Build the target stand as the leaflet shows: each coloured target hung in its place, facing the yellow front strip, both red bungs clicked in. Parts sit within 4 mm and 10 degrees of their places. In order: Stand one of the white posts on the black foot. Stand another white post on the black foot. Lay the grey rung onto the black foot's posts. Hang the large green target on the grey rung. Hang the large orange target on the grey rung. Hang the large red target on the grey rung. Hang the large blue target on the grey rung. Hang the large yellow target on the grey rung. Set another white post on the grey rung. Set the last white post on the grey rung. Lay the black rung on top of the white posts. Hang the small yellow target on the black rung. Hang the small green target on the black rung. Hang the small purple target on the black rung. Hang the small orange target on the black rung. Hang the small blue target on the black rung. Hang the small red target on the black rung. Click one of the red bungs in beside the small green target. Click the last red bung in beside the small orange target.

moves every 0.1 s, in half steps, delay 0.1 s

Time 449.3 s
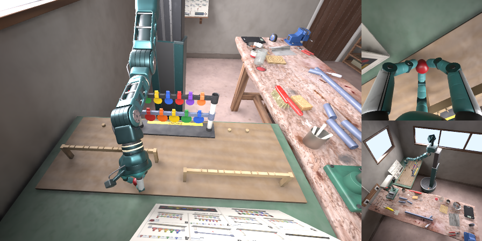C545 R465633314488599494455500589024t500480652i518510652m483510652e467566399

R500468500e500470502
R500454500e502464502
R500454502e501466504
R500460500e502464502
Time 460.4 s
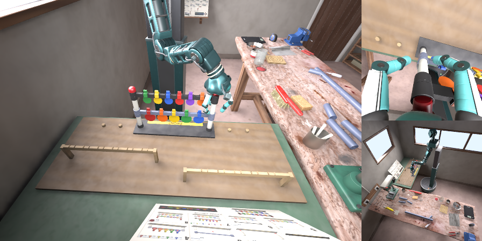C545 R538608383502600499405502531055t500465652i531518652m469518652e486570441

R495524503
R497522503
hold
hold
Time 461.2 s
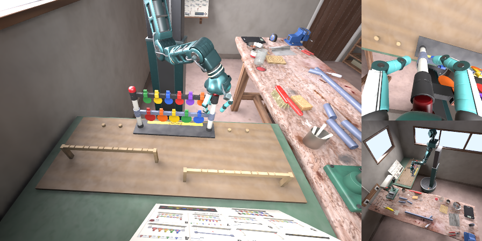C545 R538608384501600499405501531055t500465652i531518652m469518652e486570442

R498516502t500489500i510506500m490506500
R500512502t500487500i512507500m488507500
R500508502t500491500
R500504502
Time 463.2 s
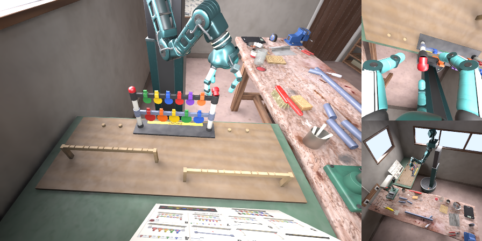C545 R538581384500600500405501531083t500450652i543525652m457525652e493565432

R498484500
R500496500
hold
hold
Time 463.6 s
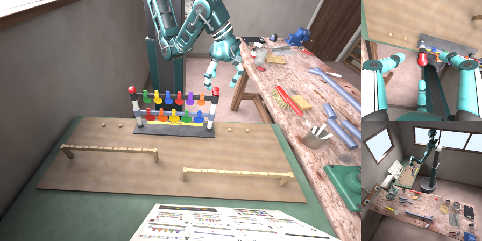C545 R538576384500600500405500531083t500450652i543525652m457525652e494564430

R500504508485494501500t500505500i496498500m504497500
R498506516469490501500t500511500i491495500m509495500
R499508524456486502500t500512500i490494500m510494500
R498508528450486503500t500512500i490494500m510494500
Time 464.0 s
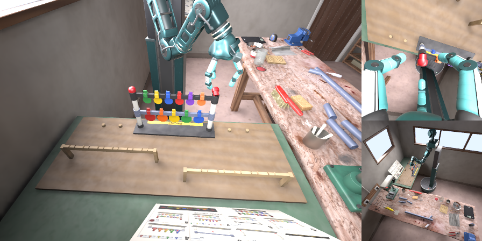C545 R538577385500599489404503528075t500455652i540523652m460523652e493566435

R495508530448484502500t500505500i495497500m505497500
R494508527448482502500t500504500i496498500m504498500
R494508525449482500500t500501500i499500500m501500500
R494508525451484499500t500504499i496497499m505497499
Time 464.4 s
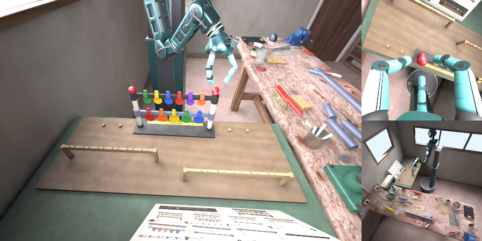C545 R537578390502588453401509513055t500465652i531518652m469518652e483573453

R493508521457486500500t500501500i499499500m502499500
R494506517465488500500t500502499i497498499m503498499
R495504511474490498500t500507499i492495498m508495498
R498504508482492498500t500500501i499500500m501500500
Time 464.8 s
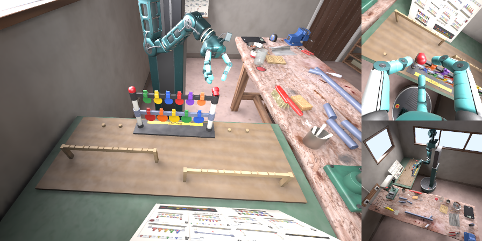C545 R536579394508569428401511499049t500468652i529517652m472516652e467575467

R499502504490496500500t500504499i495497499m505497499
R499502504494498501500t500496501i504502502m496502502
R500502502496498499500
R500502502498498500500t500496501
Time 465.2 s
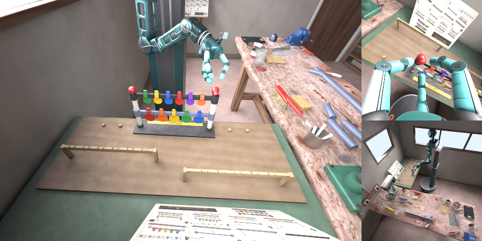C545 R536579395512561422401511494040t500471651i525514651m476514651e461575471

Rm498501500
hold
hold
R503514486
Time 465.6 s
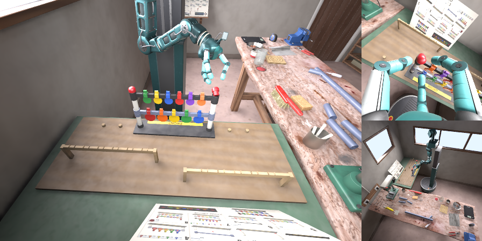C545 R536579395512560421401511493048t500468652i528516653m472516652e460575471

R504528472500498500500
R505530468
R504524474
R502518482
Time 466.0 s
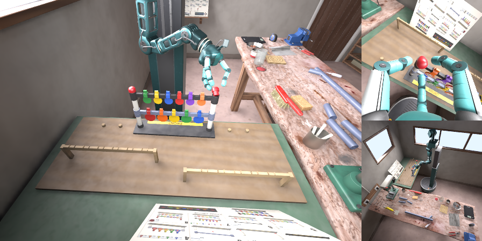C545 R537585390513560421401511492049t500468652i528516653m472516652e462575471

R503510488
R501504494
R500502498
hold
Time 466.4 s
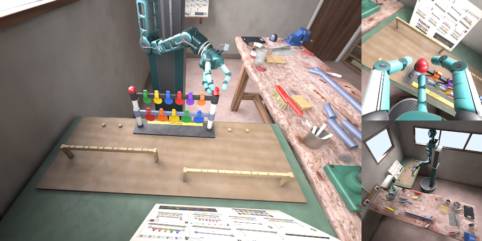C545 R537587388513560421401511492049t500468652i528516653m472516652e463575471

hold
Rt500503500i497498500m502499500
Rt500508500i492496500m507496500
Rt500512500i489494500m510494500
Rt500511500i490494500m510494500
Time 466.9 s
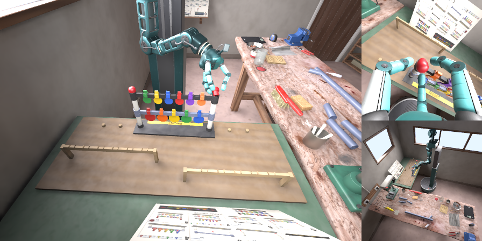C545 R537587388513560421401511492039t500473652i524514653m475514652e463575471

Rt500503499i495497498m504497498
Rt500507497i490494495m509495496
Rt500511494i485491491m514492492
Rt500510495i487492493m512493494
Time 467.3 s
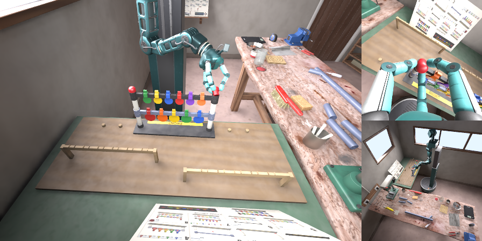C545 R537587388513560421401511492025t500480652i518510652m482511652e463575471

Rt500507497i490494495m509495496
hold
hold
hold
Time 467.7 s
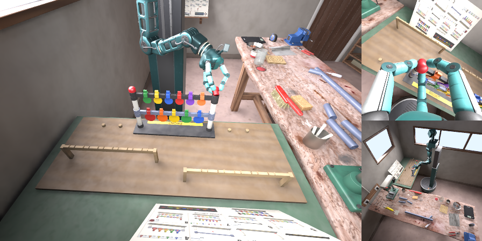C545 R537587388513560421401511492024t500480651i518510652m482510651e463575471

R500492500
R500484502502500500500
R500478502506500501500
R500476500510500502500
R501482496518500502500
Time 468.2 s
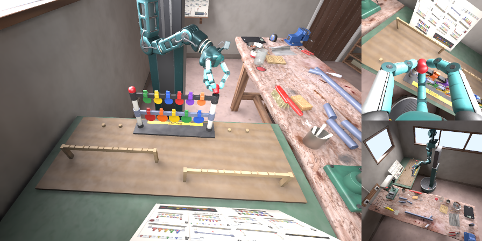C545 R537584388513562422401511492024t500480651i518510652m482510651e464575470

R502488492528500504500
R502490490534500506500
R502488490536500504500t500508497m510494495
R502488490536500504500t500509496i488493494m512493494
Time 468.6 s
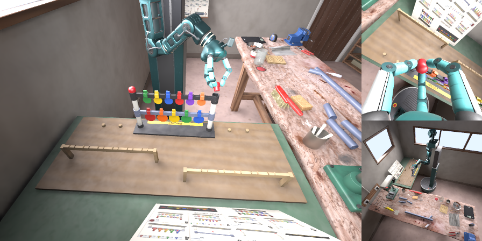C545 R537581387511575435401510494024t500480651i518510652m482510651e473575462

R500490492536500506500t500508497i490494495m510494495
R500492492536502506500t500507498i490494496m509494496
R502496490538502505500m509494496
R502498490538500505500t500507497m509494496
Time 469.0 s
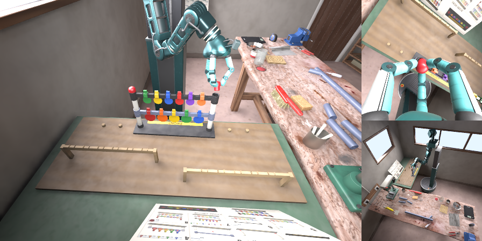C545 R537579386508590457400507497024t500480652i518510652m482510651e484573448

R500498490536500504500t500508496i489493494m510494495
R500498490536500506500t500507497i490494495m509494496
R500498490534500506500m509494496
R500498492530500503500m509494496
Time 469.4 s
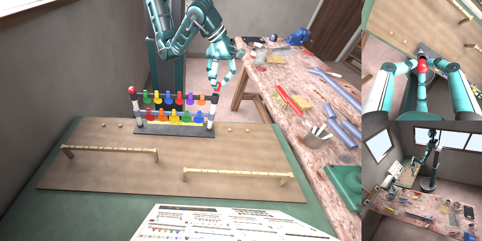C545 R538579385504599484400504499024t500480652i518510652m482510651e490567435

R499498494524500501500
R501498496514500501500
hold
hold
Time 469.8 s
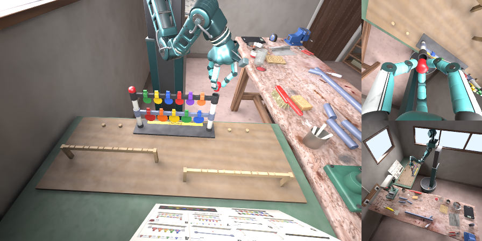C545 R538579384502600501400502499024t500480652i518510652m482510652e493563427

hold
hold
R500512498
R500522498
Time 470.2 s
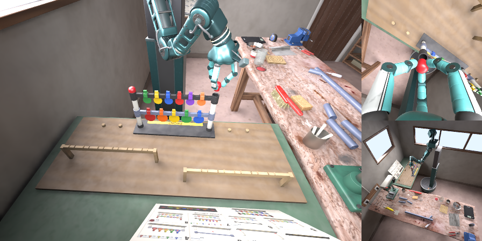C545 R538579384502600502400502499024t500480652i518510652m482510652e493563427

R500524500
R500520500498500500500
R500518500
R500516502
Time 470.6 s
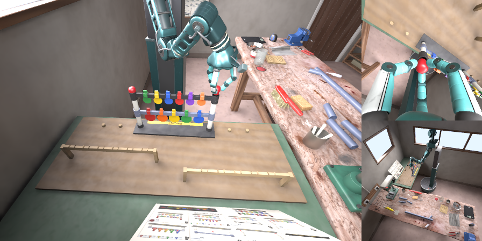C545 R538584384502600501400502499024t500480652i518510652m482510652e491564429

R500510500
R500506500t500508496i489493495m511493495
Rt500510496i487492494m512492494
Rt500511495i486491493m514491493
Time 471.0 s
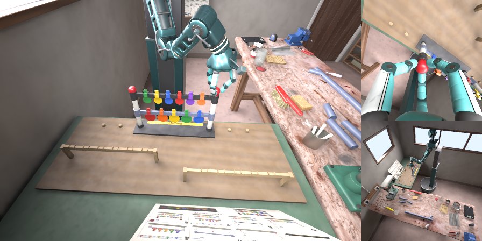C545 R538585384503600501400503499024t500480652i517510652m482510651e491565430

Rm514491493
R500502500m514491493
R500498500m513491493
hold
Rt500509496i488492494m511492494
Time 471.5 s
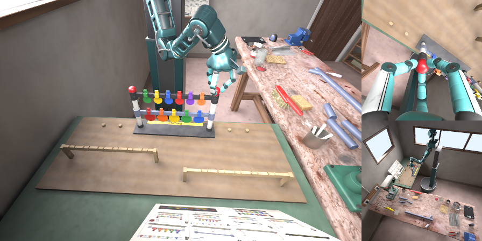C545 R538585384503600501400503499024t500481651i517510652m482510651e491565430

Rt500507497i491494496m509494496
Ri491494496m509494496
Rt500505498i493495497m507495497
Rt500502499i497498499m502498499
R500502500t500499500i500500499m499500500
Rt500499500i501501500
Rt500498500i501501500m499501500
Rt500498500i502501500m498501500
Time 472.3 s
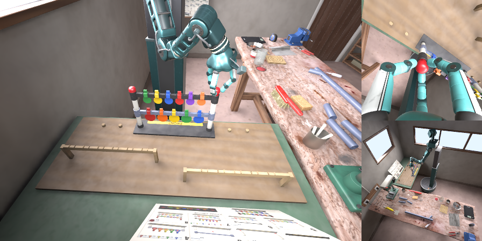C545 R538585384503600501400503499027t500479652i519511652m481511652e491565430

Rt500494500i506503500m495503500
Rt500488500i511506500m490506500
Rt500489500
hold
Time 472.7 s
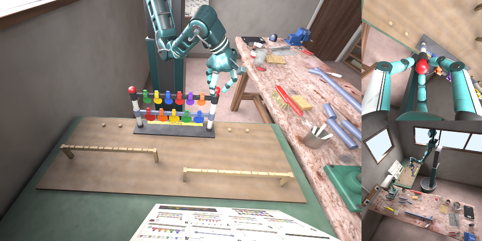C545 R538585384502600501400503499044t500470652i526515652m474515652e491565430

hold
Rt500499501m498501501
Rt500499501
hold
R500502500
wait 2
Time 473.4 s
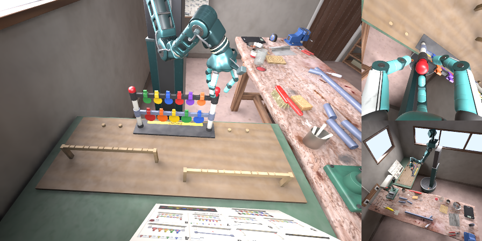C545 R538585384503600501400503499055t500464653i530518652m469518653e491565430

hold
R500508500500506500500
R500516500500512502500
R500526500499516504500
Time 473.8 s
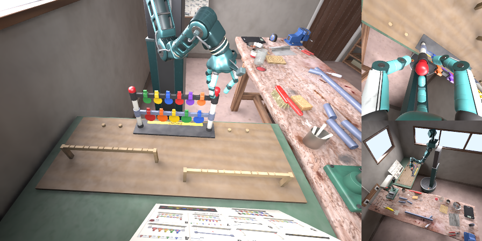C545 R538587384502600501400502502055t500464653i530518652m469518653e491565431

R500536500499520504500
R500554502500514502500
R500568502
R500564500
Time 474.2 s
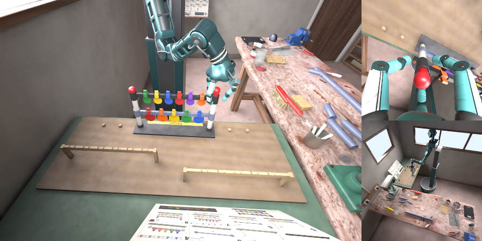C545 R538596384500600501401500513055t500464653i530518652m469518653e489567435

R500550500
R500532500
R500520500
R500514498
